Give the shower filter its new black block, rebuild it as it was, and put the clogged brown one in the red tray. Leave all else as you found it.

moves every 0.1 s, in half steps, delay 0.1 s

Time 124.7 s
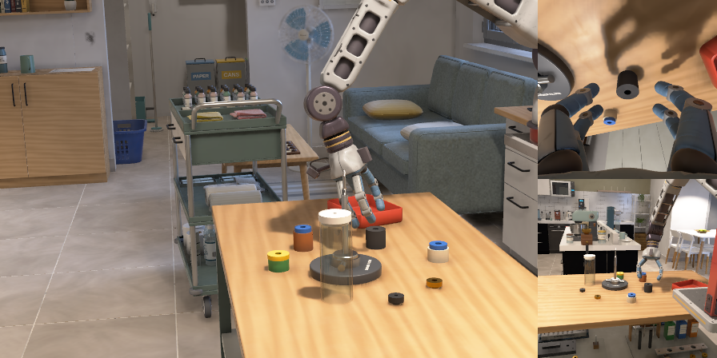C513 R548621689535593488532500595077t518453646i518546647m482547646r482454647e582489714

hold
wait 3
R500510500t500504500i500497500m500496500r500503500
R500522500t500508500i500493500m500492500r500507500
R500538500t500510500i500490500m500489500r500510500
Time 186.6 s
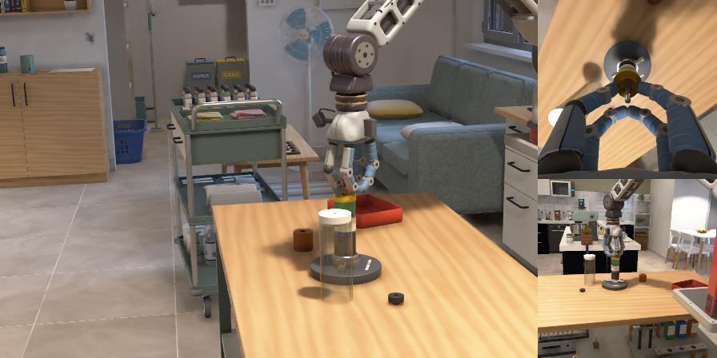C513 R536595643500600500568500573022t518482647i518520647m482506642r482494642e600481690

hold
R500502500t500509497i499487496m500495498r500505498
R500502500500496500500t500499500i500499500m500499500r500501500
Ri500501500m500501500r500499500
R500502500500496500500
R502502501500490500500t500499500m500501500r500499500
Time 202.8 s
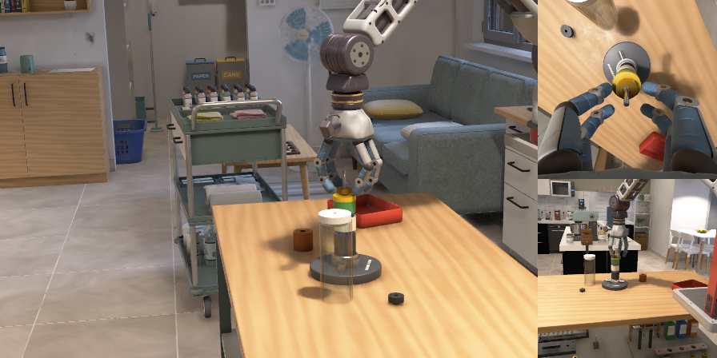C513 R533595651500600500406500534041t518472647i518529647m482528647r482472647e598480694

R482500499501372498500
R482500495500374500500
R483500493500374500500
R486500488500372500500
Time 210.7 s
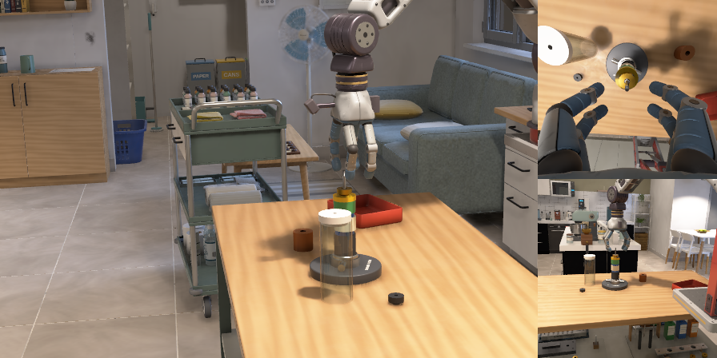C513 R536583647500600500477500597069t519457647i518542647m482542647r482458646e604473695

R484464459500468500500
R474486432501450498500
R466504409501434498500
R465522395500424500500
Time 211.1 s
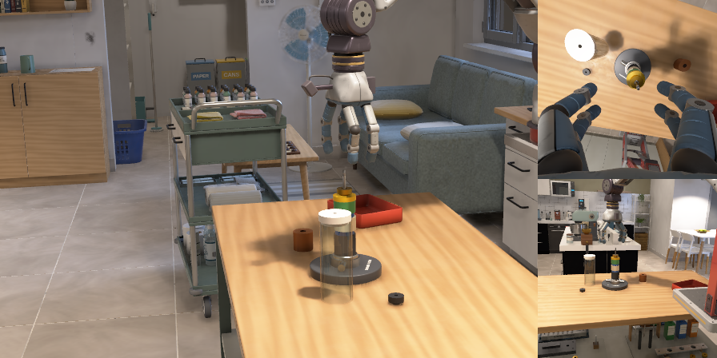C513 R533577638500600500453500588084t519450647i518550647m482550647r482450646e601481689

R467538392499422502500
R471550405497430501500
R477560427498442499500
R486552455500460500500
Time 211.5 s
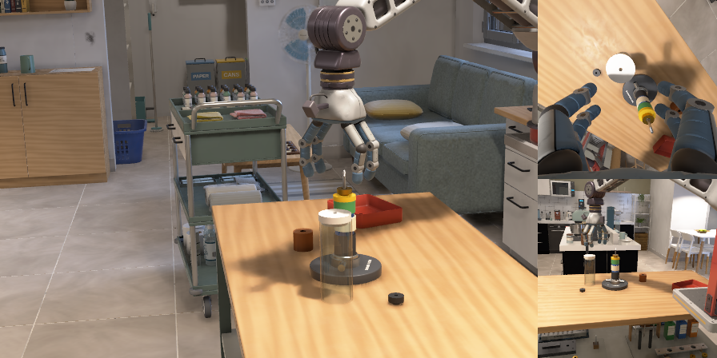C513 R526585618500600500416500554084t519450647i518550647m482550647r482450646e595502677

R494540478
R499522495
R498512499497500501500
R500506500
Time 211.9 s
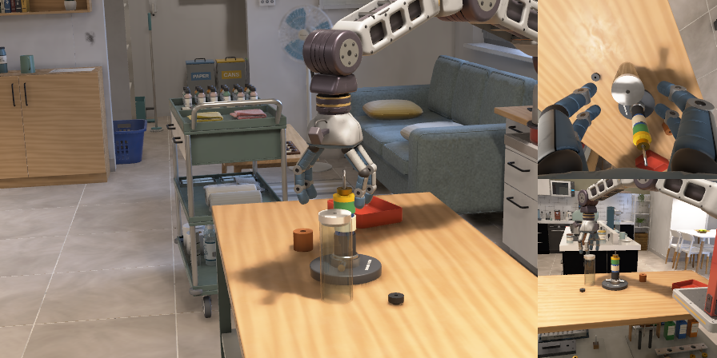C513 R525592613500600501410500543084t519450647i518550647m482550647r482450646e594508674

hold
hold
hold
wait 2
R500510500t500505500i500497500m500496500r500504500
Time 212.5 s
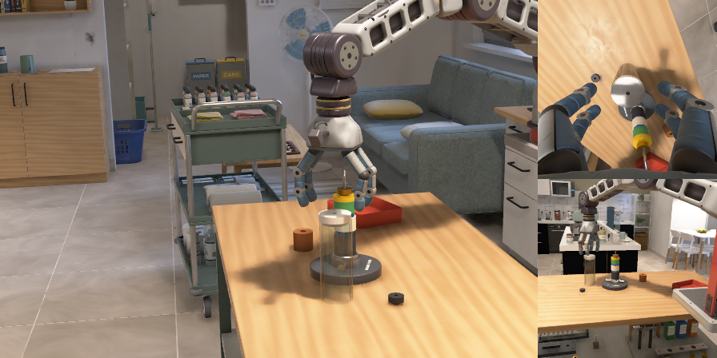C513 R525592613500600500409500543084t519450647i518550647m482550647r482450646e594507675

R500520500t500509500i500493500m500493500r500507500
R500538500t500511500i500490500m500490500r500510500
R500546500t500509500i500489500m500489500r500511500
R500544500i500489500m500489500r500512500
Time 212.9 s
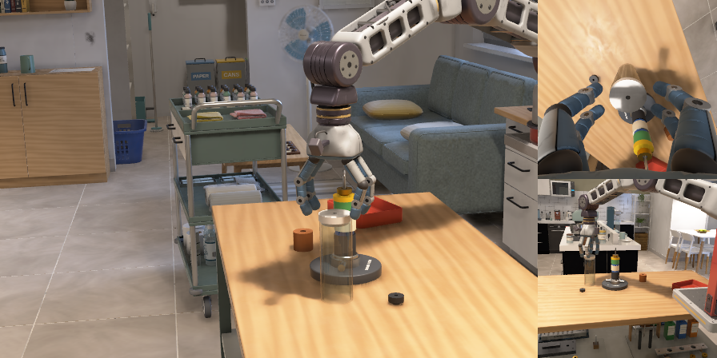C513 R525599613500600500409500543064t519461647i518541647m482540647r482459646e593510674

R499530502t500506500i500489500m500488500r500512500
R500514500t500508500i500488500m500488500r500512500
Rt500510500i500495500m500495500r500505500
R500500500t500505500i500495500m500495500r500499500
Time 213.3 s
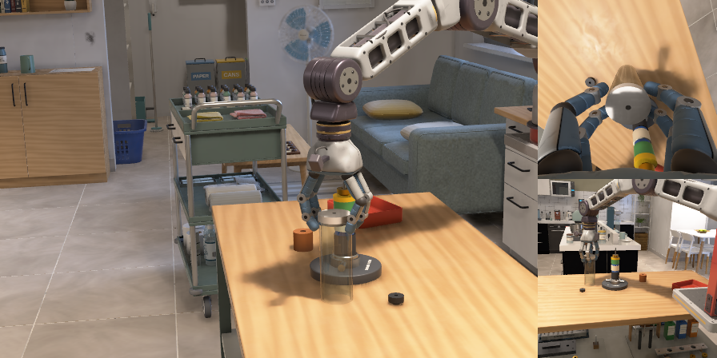C513 R525603613500600500409500543045t519469647i518530647m482529647r482470647e593512674

Rt500503499i500494499m500494499r500505499
Rt500509497i500483496m500484496r500516496
Rt500516495i500476492m500477492r500526492
Rt500518495i500474491m500475491r500527491
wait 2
R500490500
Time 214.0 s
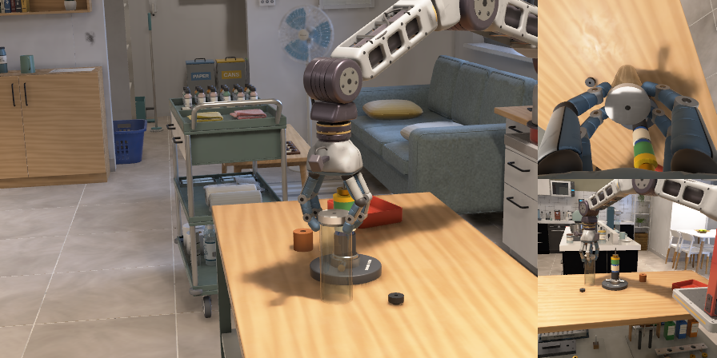C513 R525603613500600500409500543041t519471646i518528647m482527646r482472646e593512674

R500480500
R500460500
R502442501500498500500
R501416505500496500500
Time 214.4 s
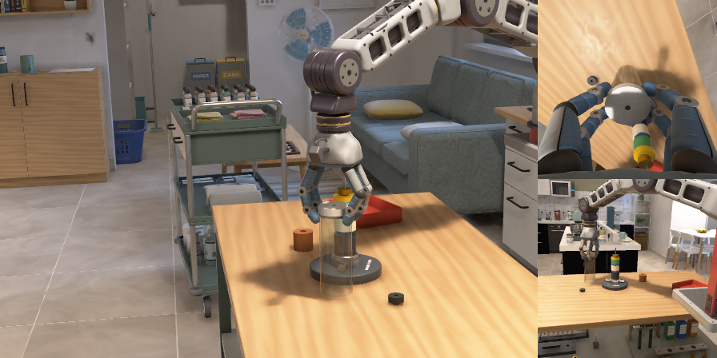C513 R525596614500600500409500542041t519471646i518528647m482527646r482472646e594509674

R501400510500492500500
R503388518500490500500
R505384524501488498500
R508382534501490498500
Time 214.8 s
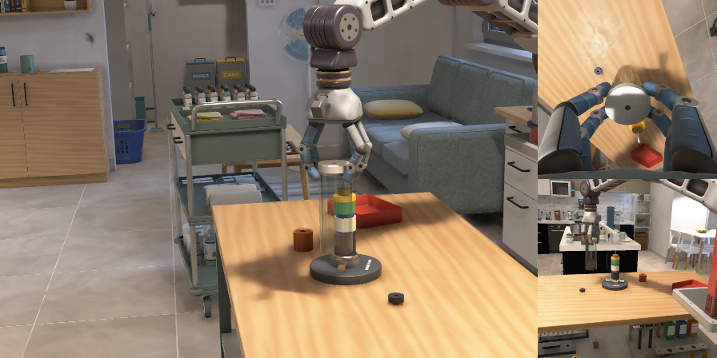C513 R526575617500600499407500536041t519471646i518528647m482527646r482472646e596497678

R510388543502490501500
R514392556502490501500
R515402566500488500500
R515416578500490500500
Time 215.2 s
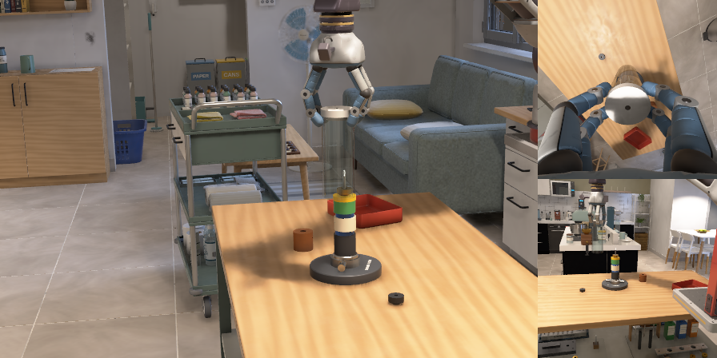C513 R528553627500600500404500529041t519471646i518528647m482527646r482472646e602482687

R519432580500490500500
R517458574501492498500
R513484565501494498500
R510506547
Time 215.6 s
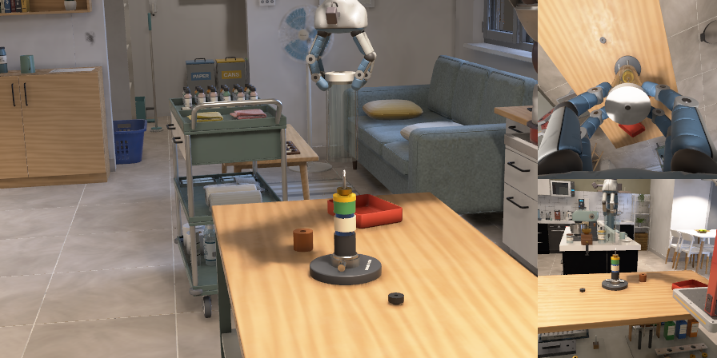C513 R532544642500600500403500524041t519471646i518528647m482527646r482472646e608469697

R506518533
R503522515
R501518507
R500512500
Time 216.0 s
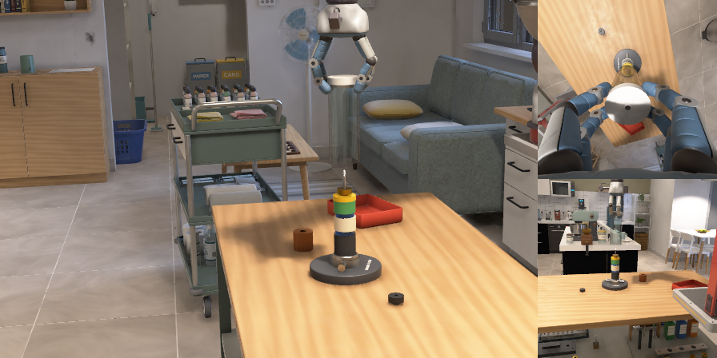C513 R533548647500600500403500523041t519471646i518528647m482527646r482472646e609467700

R500506500
hold
R500500500
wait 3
R500510500
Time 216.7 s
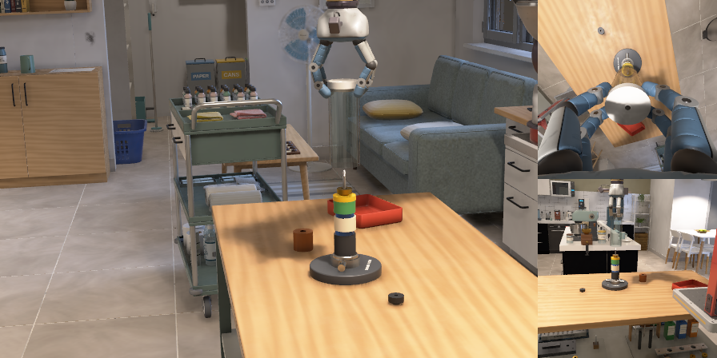C513 R533549647500600500403500523041t519471646i518528647m482527646r482472646e609467699

R500522500
R500544500
R500562500
R500574500
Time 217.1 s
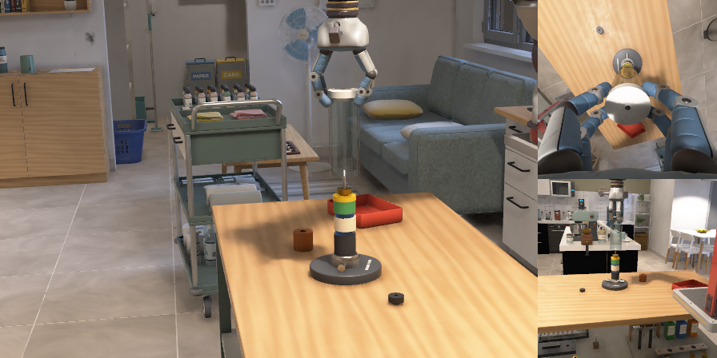C513 R532557647500600500403500523041t519471646i518528647m482527646r482472646e607469698

R500578500
R500576500
R500578500
R500576500
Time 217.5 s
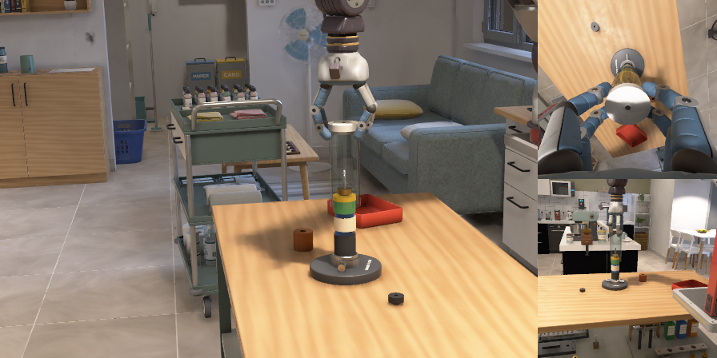C513 R533572647500600500403500523041t519471646i518528647m482527646r482472646e604473696

R500574500i501475491m501476492r501526491
R500562500i501475491m501476492r501526491
R500544500i501475491m501476492r501526491
R500528500i501475491m501476492r501526491
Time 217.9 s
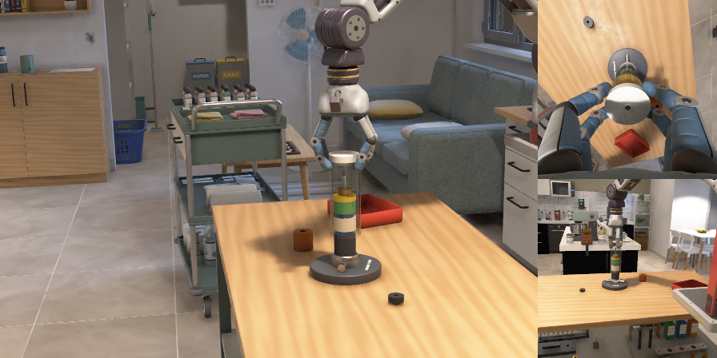C513 R533585647500600500403500523041t519471646i518528646m482527646r482472646e601477694

R500518500t499517495i501475491m501476492r501526491
Ri501475491m501476492r501526491
R500502500i501475491m501476492r501526491
Ri501475491m501476492r501526491
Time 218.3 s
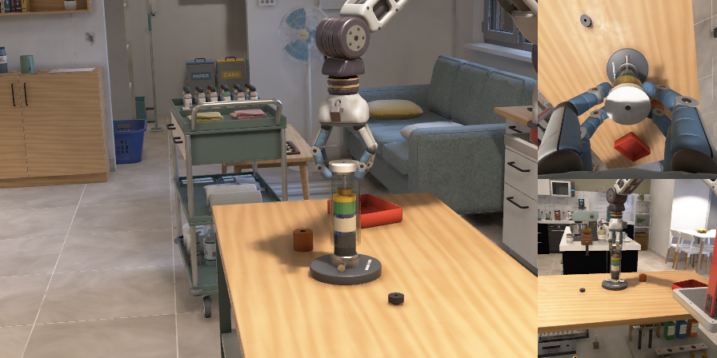C513 R533588647500600500403500523041t519471646i518528646m482527646r482472646e600478694

Ri501475491m501476492r501526491
Ri501475491m501476492r501526491
Ri501475491m501476492r501526491
Ri501475491m501476492r501526491
Ri501475491m501476492r501526491
Ri501475491m501476492r501526491
R500506500i501475491m501476492r501526491
R500514500i502475491m502476492r502526491
R500524500i502475491m502476492r502526491
R500526500i502475491m502476492r502526491
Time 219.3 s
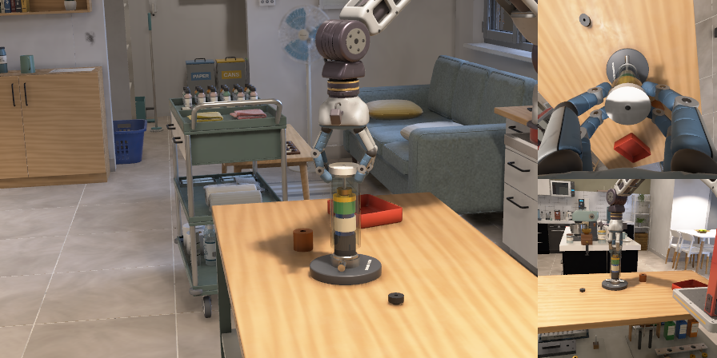C513 R532590647500600500403500523041t519471646i518528646m482527646r482472646e599480693

R500524500i502475491m502476492r502526491
R498520499i502475491m502476492r502526491
R498514499i502475491m502476492r502526491
Ri502475491m502476492r502526491
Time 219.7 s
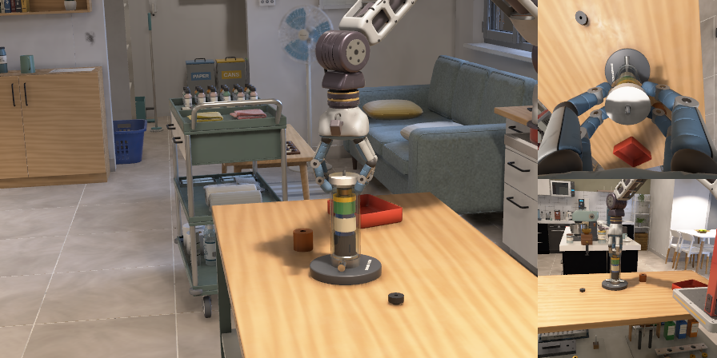C513 R532594647500600500403500523041t519471646i518528646m482527646r482472646e598481692

Ri502475491m502476492r502525492
Ri502475491m502476492r502525492
Ri502475491m502476492r502525492
Ri502475491m502476492r502525492
Ri502475491m502476492r502525492
Ri502475491m502476492r502525492
Ri502475491m502476492r502525492
Rt499513496i501481494m501481494r501519494
R502504501500502500500t500504499i500493499m500493499r500507499
R502502501500504500500t500499500i500500501m500500501r500500501
Ri500501500m500501500r500499500
R500502500
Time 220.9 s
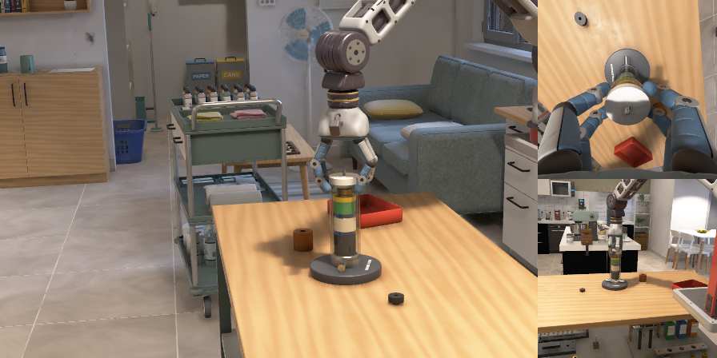C513 R532594647500600500403500525045t519469646i518530647m482529647r482470647e598481692

Rt500499500i500500499m500500499
Rt500497500i500502500m500502500r500498500
Rt500493500i500508500m500508500r500493500
Rt500490500i500513500m500513500r500489500
Rt500494500i500509500m500510500r500491500
Ri500504500m500505500r500496500
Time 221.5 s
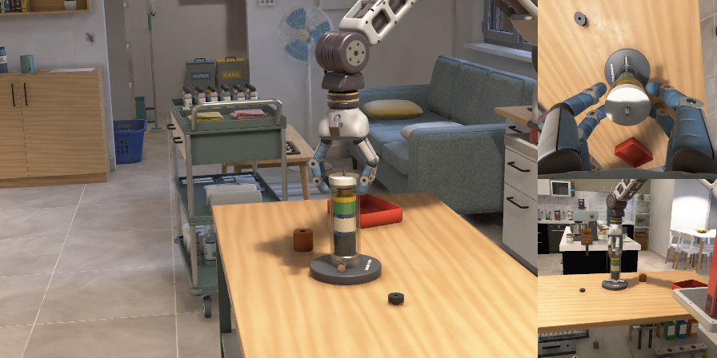C513 R532594647500600500403500525062t519461646i518539647m482538646r482462647e598481692

Rm500501500
R500492500i500499500m500499500r500501500
R500480500
R500458500
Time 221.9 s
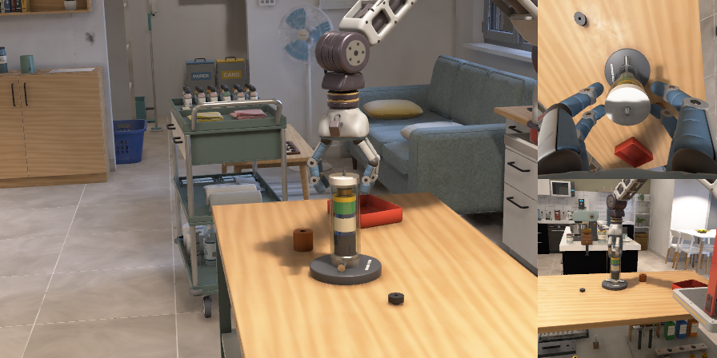C513 R532593647500600500403500525065t519460646i518540647m482540646r482460647e599481693

R500438500
R502432497500498500500
R504444489500494500500
R512466470500476500500
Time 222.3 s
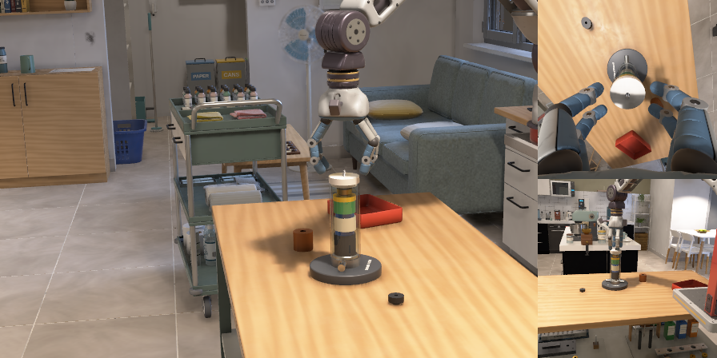C513 R533582646500600500403500524064t519460646i518540647m482540646r482460647e602476694

R524488449500446500500
R531512433500416500500
R531532426500394500500
R530546423500382500500
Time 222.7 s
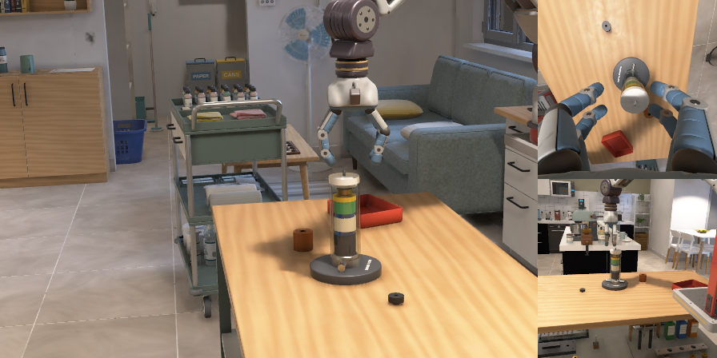C513 R537581636500600500402500482064t519460646i518540647m482540646r482460647e604478688

R527556424500378500500
R524562426500378500500
R519570430500378500500
R518576432500378500500
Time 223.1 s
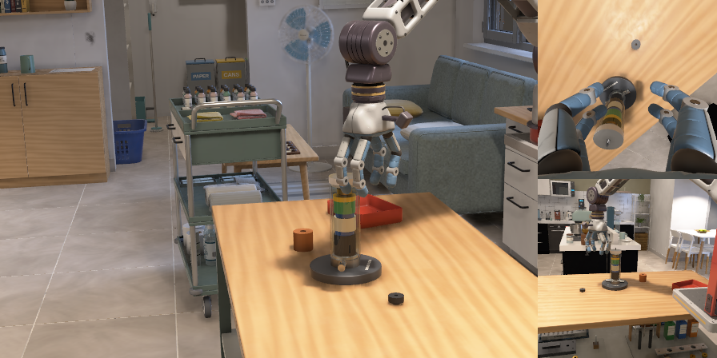C513 R543592621500600500448500415064t519460646i518540647m482540646r482460647e604489678

R516582435500378500500
R516588440500376500500
R515592446498376499500
R513594457498386499500
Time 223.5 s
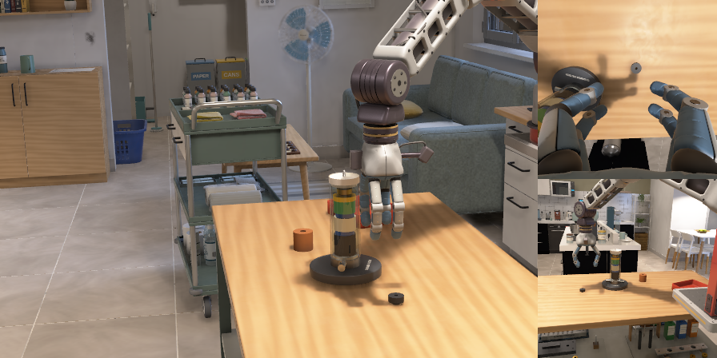C513 R546609608500600501530501405064t519460646i518540647m482540646r482460647e602504668

R510594466497404501500
R507580479499434502500
R505554491500468500500
R501528498500490500500
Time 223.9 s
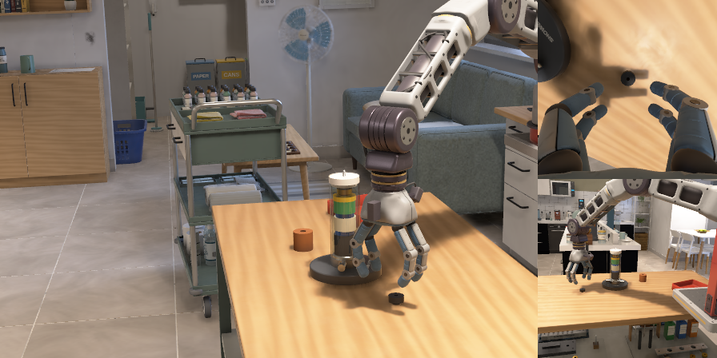C513 R548626602500600500578500437064t519460646i518540647m482540646r482460647e601516663

R499514502
hold
R500502500
hold
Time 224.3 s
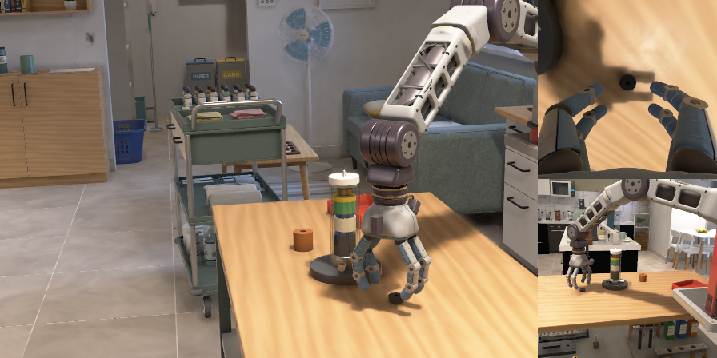C513 R548629602500600500579500438064t519460646i518540647m482540646r482460647e601517663

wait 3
R500504500t500504500i500496500m500497500r500503500
R500512500t500507500i500493500m500493500r500507500
R500522500t500510500i500490500m500490500r500510500
R500528500t500510500i500489500m500489500r500511500
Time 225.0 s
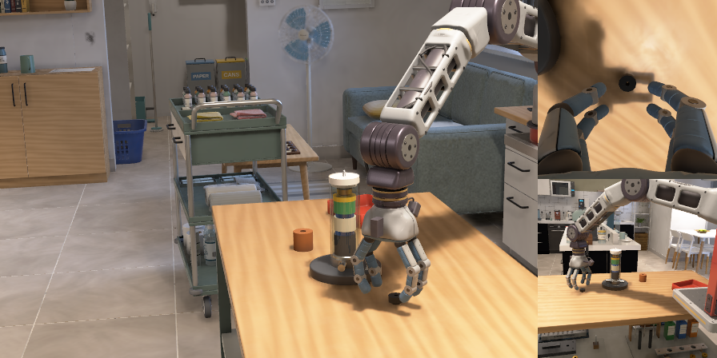C513 R548631602500600500579500438051t519466647i518534647m482534647r482466647e601519663

R500524500t500511500i500489500m500488500r500512500
R500518500t500511500i500488500m500488500r500512500
R500508500t500511500i500488500m500488500r500512500
Rt500502499i500496499m500496499r500504499
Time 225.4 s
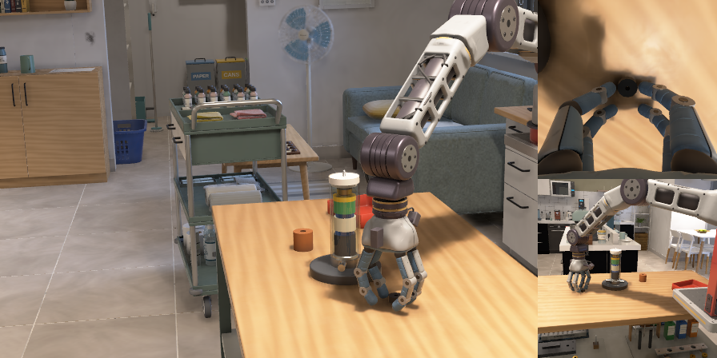C513 R548635602500600500579500438024t519480647i518520647m482520647r482480647e600522662

Rt500506498i500491497m500491497r500509497
Rt500511496i500484494m500487495r500513495
Rt500513495i500483493m500485494r500515494
Rt500513495i500482493m500489495r500511495
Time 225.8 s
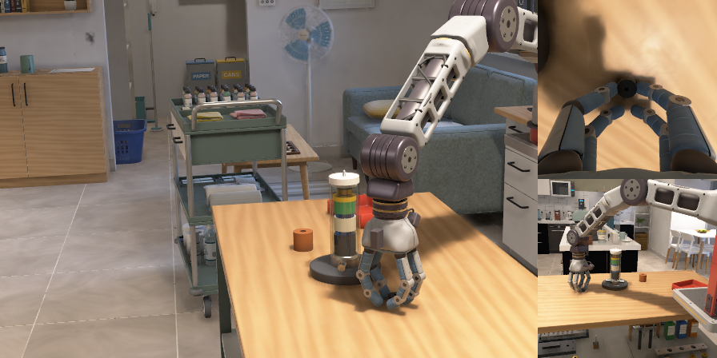C513 R548635602500600500579500438021t519482646i518518646m482507642r482493642e600522662

Ri500481493m500494498r500507498
hold
Rr500505498
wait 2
R500490500
R500474500
R499448502500494500500
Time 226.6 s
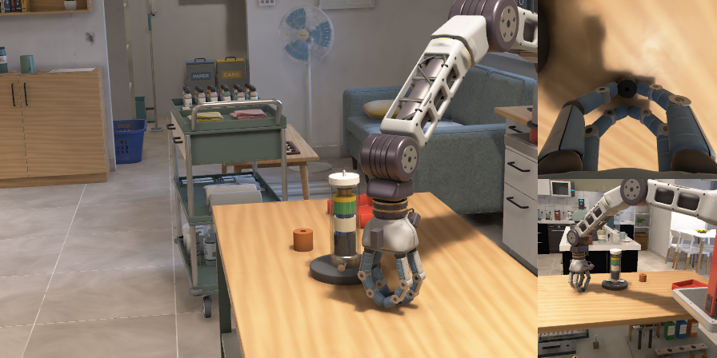C513 R548634602500600500579500438020t519482646i518518646m482506642r482494642e600520663

R501426503500486500500
R499404506500472500500
R499394513500462500500
R494392522500456500500
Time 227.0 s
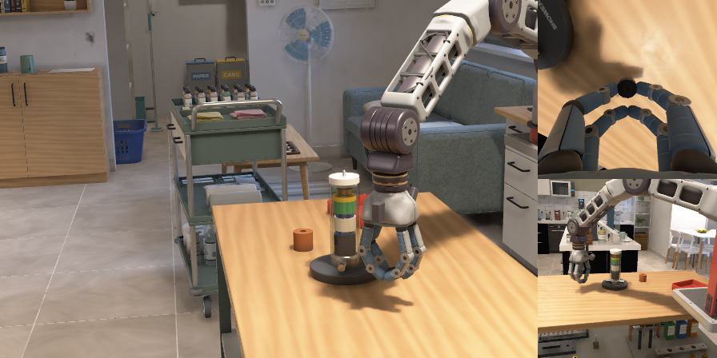C513 R548618603500600500586500449020t519482646i518518646m482506642r482494642e603507666

R492394530500454500500
R489398540501452498500
R487402548501454498500
R481410558500454500500
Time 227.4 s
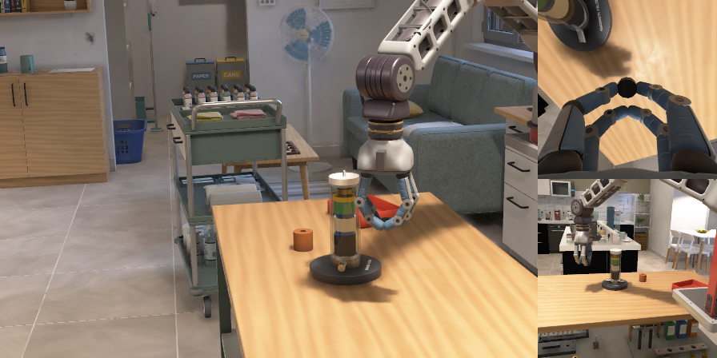C513 R546597610500600500598500479020t519482646i518518646m482506642r482494642e605492674

R478418568502454501500
R472426578502454501500
R469438583500454500500
R466456591501456498500
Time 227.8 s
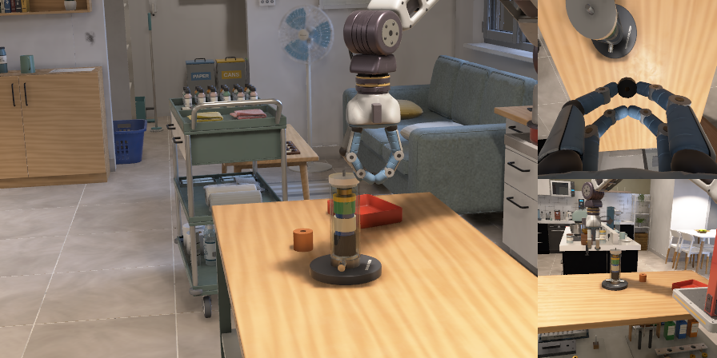C513 R541581624500600500599500511020t519482646i518518646m482506642r482494642e605480684

R468474588501460498500
R472498574502472501500
R479514553500482500500
R489524528
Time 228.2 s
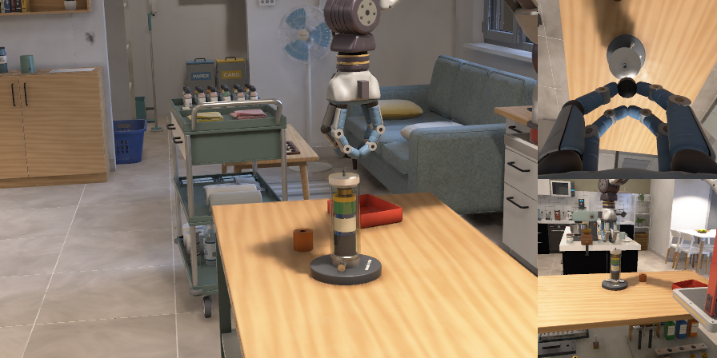C513 R535577640500600500594500534020t519482646i518518646m482506642r482494642e604476693

R496524511
R499516502502500501500
hold
hold
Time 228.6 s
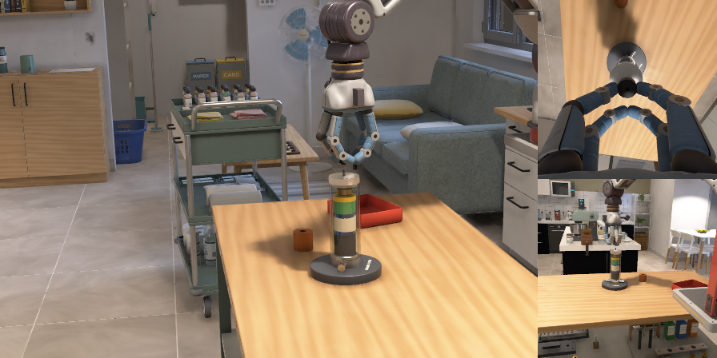C513 R534581642500600500593500537020t519482646i518518646m482506642r482494642e602477692

R500500500
hold
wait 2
R499506497
R499512497
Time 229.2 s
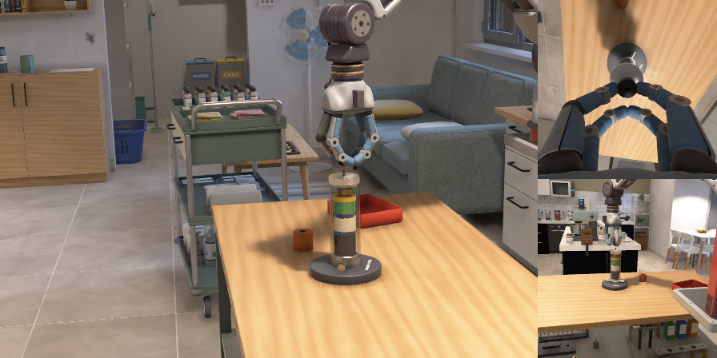C513 R534581642500600500593500537020t519482646i518518646m482506642r482494642e602477692

R498516499
R500514500
R500510500
hold
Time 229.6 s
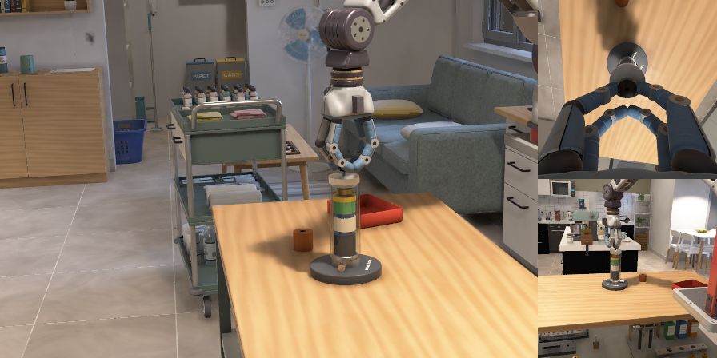C513 R534584642500600500593500537020t519482646i518518646m482506642r482494642e602478692

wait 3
R500504500t500515494i500478491m500491496r500509496
R500506500t500516494i500477490m500490495
R500508500r500510495
R500506500500502500500
